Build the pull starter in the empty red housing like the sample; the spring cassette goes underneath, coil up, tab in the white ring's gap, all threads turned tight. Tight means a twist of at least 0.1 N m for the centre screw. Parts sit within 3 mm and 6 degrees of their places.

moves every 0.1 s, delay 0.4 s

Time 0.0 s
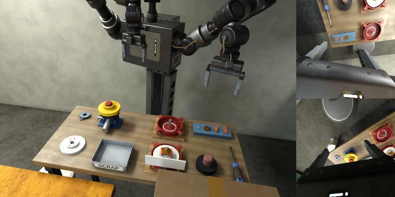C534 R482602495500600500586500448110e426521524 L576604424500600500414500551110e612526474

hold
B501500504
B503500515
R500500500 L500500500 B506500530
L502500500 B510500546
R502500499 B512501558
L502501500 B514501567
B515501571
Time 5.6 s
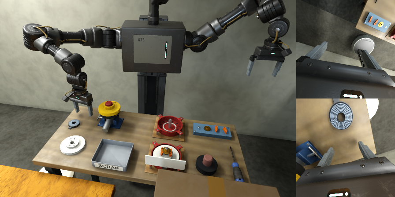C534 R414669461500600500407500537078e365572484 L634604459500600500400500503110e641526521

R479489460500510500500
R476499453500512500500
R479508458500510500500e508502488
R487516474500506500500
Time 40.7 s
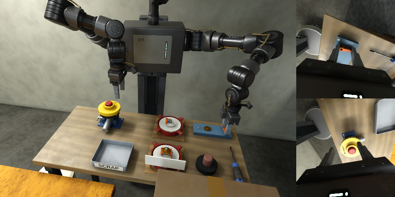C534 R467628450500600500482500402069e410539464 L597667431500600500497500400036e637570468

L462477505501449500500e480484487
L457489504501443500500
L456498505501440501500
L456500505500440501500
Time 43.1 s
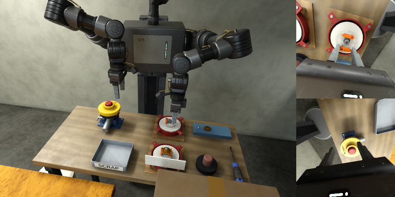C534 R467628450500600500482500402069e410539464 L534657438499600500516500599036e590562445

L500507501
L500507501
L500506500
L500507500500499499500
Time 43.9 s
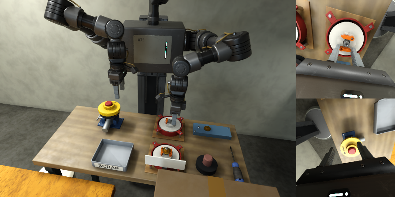C534 R467628450500600500481500402069e410539464 L534660438499600500516500599036e589565444

hold
hold
hold
L501494500
L503485500
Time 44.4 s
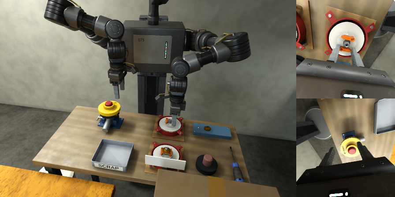C534 R467628450500600500482500402069e410539464 L534661438500600500516500599036e589565444

L514481499500499501500
L531483498500497501500
L547492496500495500495e543493514
L555502495500495500500e547499516
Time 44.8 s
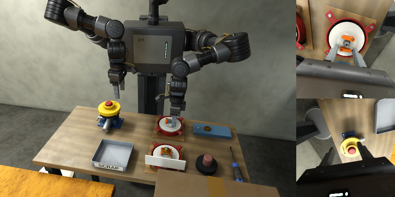C534 R467628450500600500482500402069e410539464 L534661438500600500516500599046e589565444

L557508495500495500492
L557511496500495500500
L553512496500495499500
L548514496500495499500
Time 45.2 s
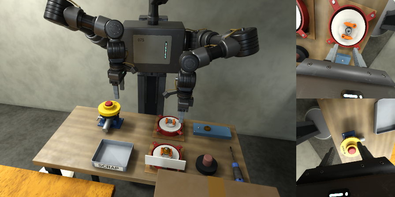C534 R467628450500600500481500402069e410539464 L544654437500600500512500599046e600561448

L536514497500496500500
L520512498
L508509499
L501504500500500499500
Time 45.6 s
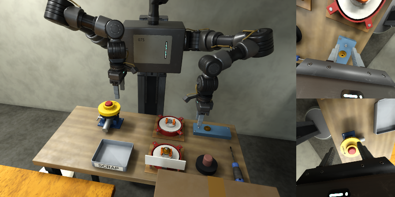C534 R467628450500600500482500402069e410539464 L567658435500600500505500600038e619565456

hold
hold
hold
L500503499e498498499
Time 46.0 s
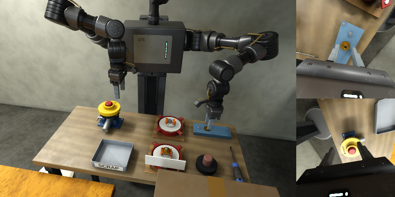C534 R467628450500600500482500402069e410539464 L577663434499600500502500600038e626569460

L499506498
L499508499
L500507500500500500462
L500505500
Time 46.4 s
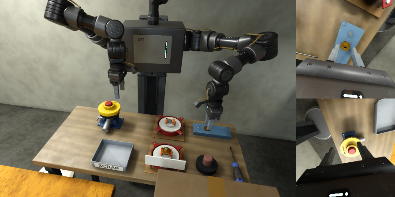C534 R467628450500600500481500402069e410539464 L577663434500600500502500600038e626569459

L500503500
hold
hold
hold
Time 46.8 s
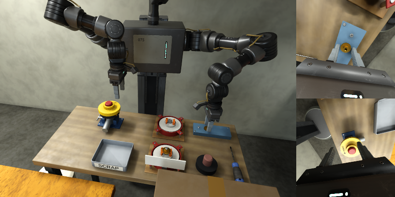C534 R467628450500600500482500402069e410539464 L576666434500600500502500600038e625570458

hold
hold
hold
L499490501
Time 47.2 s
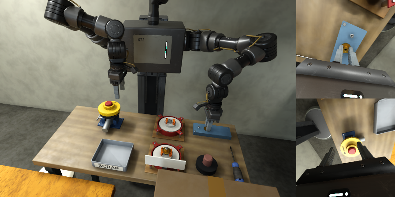C534 R467628450500600500482500402069e410539464 L576667434500600500502500600017e625570458

L497480501
L485469501
L470467503
L454475504
L445488505e457486480
L441497505
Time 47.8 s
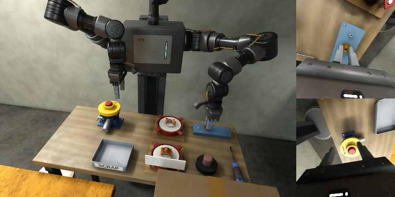C534 R467628450500600500482500402069e410539464 L576663434500600500502500600017e625568459

L441499505
L442500506
L445500506
L456501505
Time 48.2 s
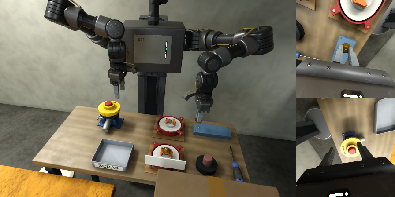C534 R467628450500600500481500402069e410539464 L561654435500600500502500600017e614561454

L470502503e472499495
L485503501
L495503500
hold
